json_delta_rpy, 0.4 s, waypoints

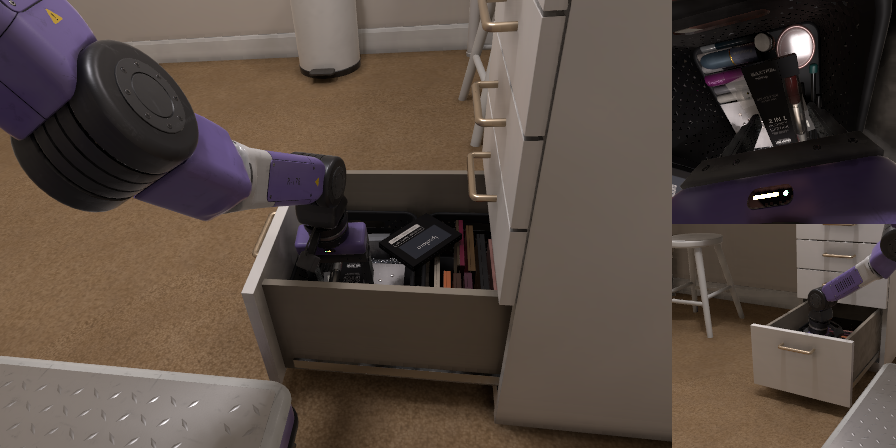R 634 -276 102, 17 -4 -98, -4 100 -5, 79. Camera 33 -432 731, 76 20 -62, 17 -98 -11

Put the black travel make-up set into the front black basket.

{"arm": {"position": {"x": 0.2, "y": -0.4, "z": 48.3}}}
